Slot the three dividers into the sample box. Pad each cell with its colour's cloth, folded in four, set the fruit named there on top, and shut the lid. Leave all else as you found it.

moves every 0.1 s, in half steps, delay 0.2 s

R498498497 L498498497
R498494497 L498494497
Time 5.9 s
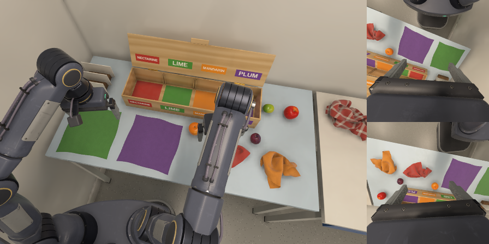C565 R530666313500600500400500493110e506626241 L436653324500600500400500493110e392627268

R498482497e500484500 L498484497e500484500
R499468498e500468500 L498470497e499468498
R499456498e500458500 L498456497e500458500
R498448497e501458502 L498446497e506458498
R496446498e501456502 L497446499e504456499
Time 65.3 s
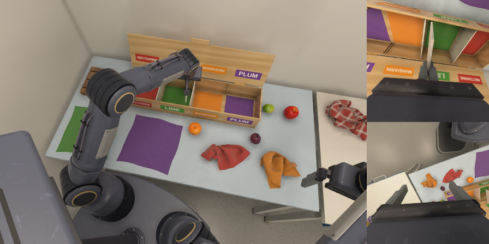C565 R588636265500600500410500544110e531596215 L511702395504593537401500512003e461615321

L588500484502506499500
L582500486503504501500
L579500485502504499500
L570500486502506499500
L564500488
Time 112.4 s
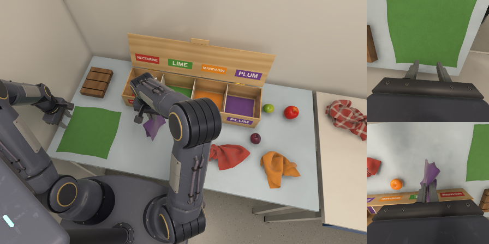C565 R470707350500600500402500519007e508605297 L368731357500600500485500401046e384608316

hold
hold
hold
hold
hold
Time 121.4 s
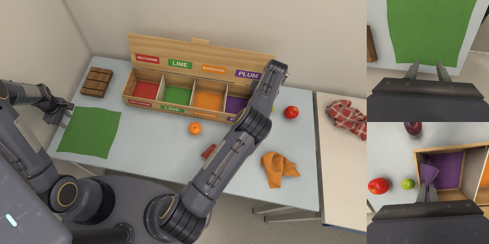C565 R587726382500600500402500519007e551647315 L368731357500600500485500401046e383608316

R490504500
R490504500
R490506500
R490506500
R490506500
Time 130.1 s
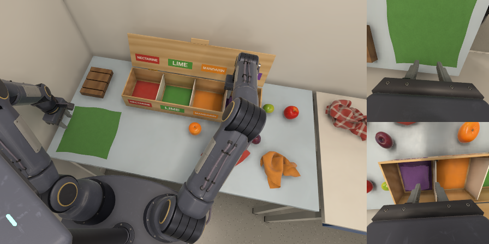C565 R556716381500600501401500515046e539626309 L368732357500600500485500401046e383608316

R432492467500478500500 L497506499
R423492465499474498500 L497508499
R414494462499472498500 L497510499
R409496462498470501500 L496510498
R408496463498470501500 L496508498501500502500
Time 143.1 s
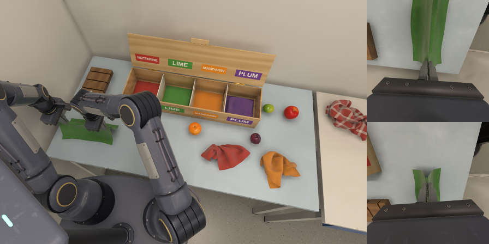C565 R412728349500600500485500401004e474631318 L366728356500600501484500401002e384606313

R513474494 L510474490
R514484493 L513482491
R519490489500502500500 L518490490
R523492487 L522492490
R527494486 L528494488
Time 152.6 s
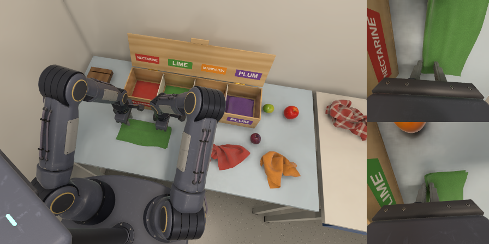C565 R479748359500600500481500402023e516630322 L434748368500600501481501402030e423621331

hold
hold
R500486500 L500486500
R500470500499500498500 L499470503
R499458498 L501458502498500501500
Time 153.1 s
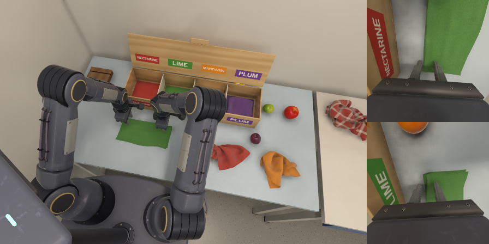C565 R480747359500600500481500402031e516629321 L434747368500600500481500402030e423620330

R498454497 L499454498
R497452492 L497452492
R498456487 L497454485e480472475
R495456479 L497456481
R495456475 L495456475
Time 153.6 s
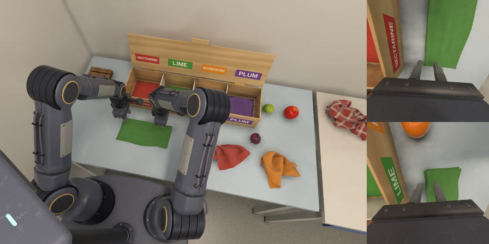C565 R479736359500600500481500402031e518623316 L434736368500600500481500402030e420613323

R495462475 L495462475
R496470476 L498470475
R497482485 L497484485
L498494494
R499500498
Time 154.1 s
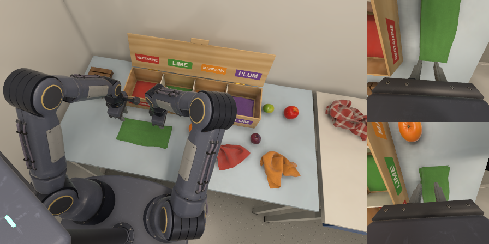C565 R478726353500600500481500402031e519616309 L433726362500600500481500402030e416606316

hold
R499500498500502500520 L499498498500500500516
R496500498500506500500 L493496497
R493500497500512500500 L488494496
R489500495500518500500 L482492495
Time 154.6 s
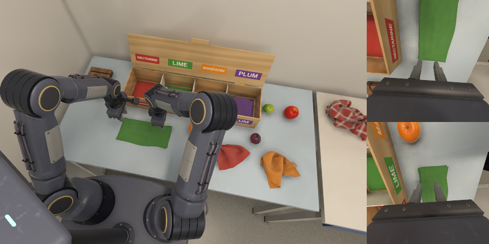C565 R478726353500600500480500402031e519617310 L433726362500600500481500402030e416606315

R488500496500524500500 L478490496
R485502496500528500500 L473488496
R482504495500534500500 L469488494
R479506495500536500500 L467486494
R479508495500536500500 L465486495
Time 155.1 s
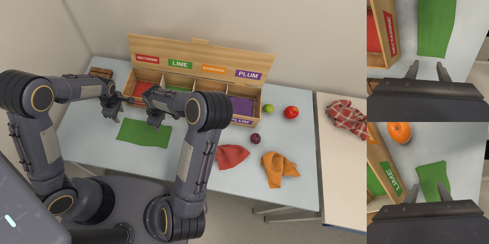C565 R475727352500600500460500408051e514616310 L427724361500600500481500402046e411604313

R481508496500536500500 L466486496
R481508496500536500500 L468486495
R481508496500536500500 L467484494
R481508496501536502500 L467486494
R482510498501536502500 L468486495
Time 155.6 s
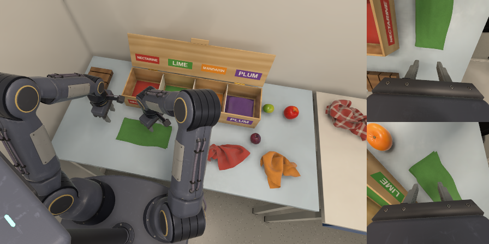C565 R469729352500600499432500427051e507616311 L418720360500600500481500402046e405602310

R482510498500536500500 L468486495
R479510497500536500500 L465484495
R477510498500536500500 L465484495
R476510500500536500500 L468486495
R474512498500536500500 L468486495
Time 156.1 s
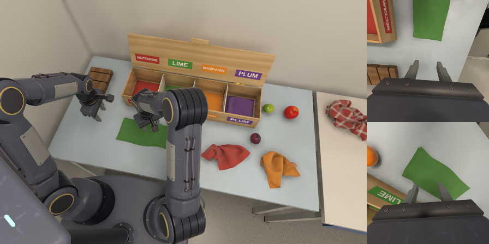C565 R464732351500600500411500454051e500616312 L409716359500600500481500402046e399600307

R476514500500536500500 L467484494
R476516500500536500500 L467484494
R478516500500536500500e474512508 L468486495
R480520499500536500500e474514508 L468486495
R484524498500536500500e471514507 L468486495
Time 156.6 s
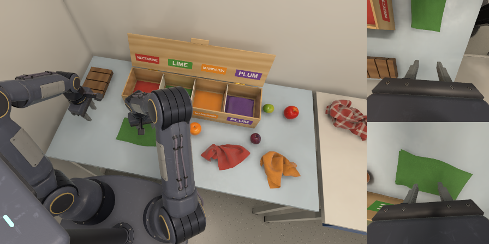C565 R457736352500600499401500486051e491619314 L400713358500600500481500402046e393599303

R489526498500534500500e471514507 L468484495
R492526498503528501500e477516508 L472486495
R497528499503522501500e482518510 L478490496
R499532498500512500500e486520515 L483492497
R501534497e487522516 L488492496
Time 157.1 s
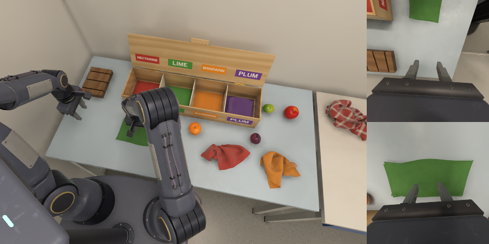C565 R454743352500600500401500516051e485623316 L392710358500600500481500402046e389598299

R502524499
L499498496502500499500
hold
hold
L502498499
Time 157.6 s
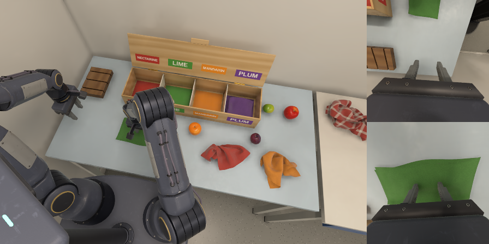C565 R454749352500600499402500519051e483626318 L389709357500600500481500402046e388598298

hold
R503498498 L503498498
L504498499
hold
hold
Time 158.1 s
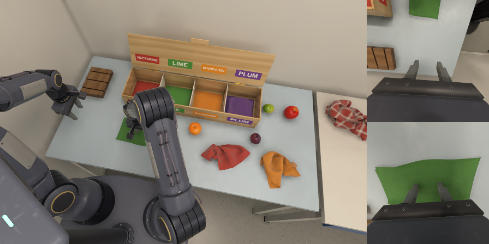C565 R454749352500600500402500519051e483626318 L390709357500600500481500402046e388598298

hold
R502502499
R502508499
R502510499
R501508497
R501506497
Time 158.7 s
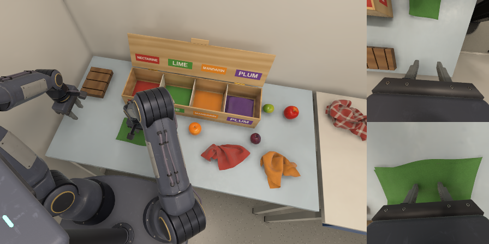C565 R454750352500600499402500519051e482627318 L390709358500600500481500402046e388598298

R501506497
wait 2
R501506497500500500490
R501504497500500500490
R501504497500500500490
hold
R502504496500500500490
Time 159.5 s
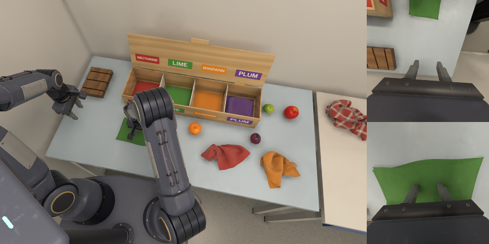C565 R454751352500600500402500519051e482627319 L390709358500600500481500402046e388598299

R502504496500500500490
R502504496500500500490
R502504496500500500490
R502504496500500500490
R502506496500500500490
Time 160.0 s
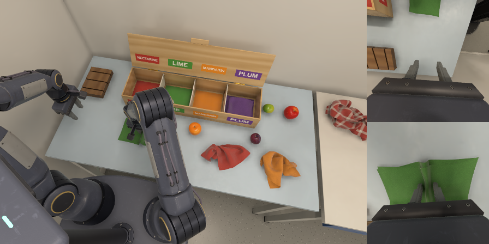C565 R454751352500600500402500519022e482627319 L390709358500600500481500402046e388598299

R502504496500500500491
R502504496498500501494
R502504496498500501495
hold
R501506497
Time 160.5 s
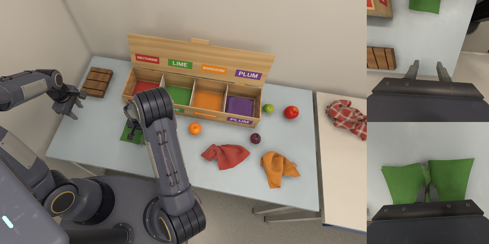C565 R454751352500600500402500519009e483627319 L390709358500600500481500402046e388598299

hold
R502504496
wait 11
R501496497
R501490497
R501484497
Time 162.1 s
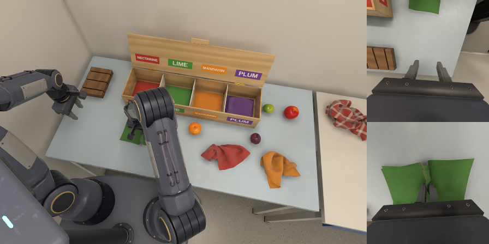C565 R454750352500600500402500519007e483627318 L390709358500600500481500402046e388598299

R502474496
R502466496
R501460497 L502498496
R501460497
R501460497
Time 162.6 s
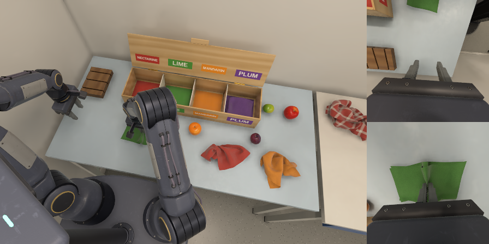C565 R454743352500600499402500519004e485622315 L390709358500600500481500402046e388598298

R501458497
R501458497
R502460499502500499500
R502460499
R501460497
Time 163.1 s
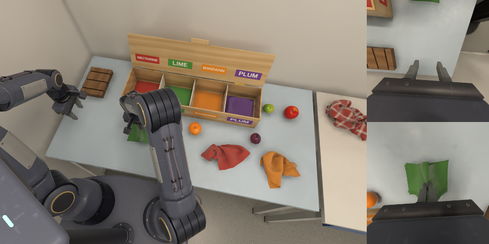C565 R454734352500600500402500519004e487617311 L390709357500600500481500402046e388598298

R501458497
R502460496
R502460499
R503462501
R506460501
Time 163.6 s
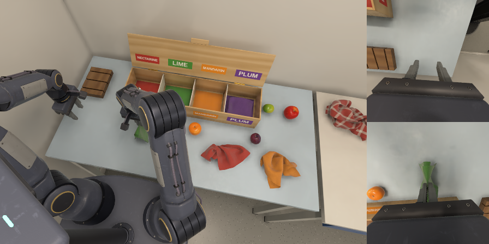C565 R454722352500600500402500519004e490611305 L390709357500600500481500402046e388598298

R507460500
R508460502
R509462503
R511462505
R511466505
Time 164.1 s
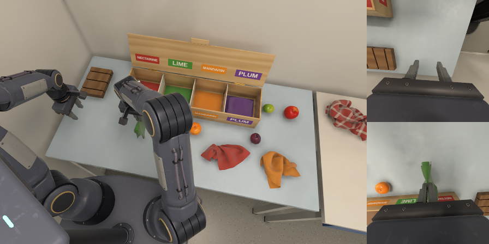C565 R455712353500600500402500519004e494608301 L390709357500600500481500402046e388598298

R511470502
R508478502
R506482501
hold
hold
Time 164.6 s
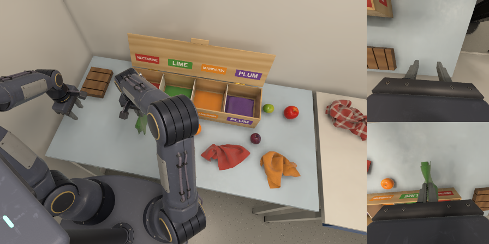C565 R457705354500600500402500519004e496606299 L390709357500600500481500402046e388598298

hold
hold
hold
hold
hold
